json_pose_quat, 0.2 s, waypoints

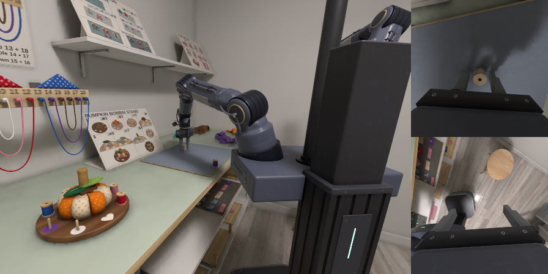R 408 -368 372, 0 0 -100, 0 -100 0, 110. L 598 416 28, 0 0 -100, 68 -73 0, 44. Base. Camera -573 421 378, 97 -12 -23, -11 -99 3
{"right": {"position": [0.408, -0.368, 0.372], "rotation": [0.000, 1.000, 0.000, -0.001], "gripper": 0.110}, "left": {"position": [0.598, 0.416, 0.028], "rotation": [0.001, 0.930, 0.368, 0.001], "gripper": 0.044}, "base": [0.000, 0.000, 0.000]}

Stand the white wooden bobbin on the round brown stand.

{"right": {"position": [0.408, -0.367, 0.372]}, "left": {"gripper": 0.004}}
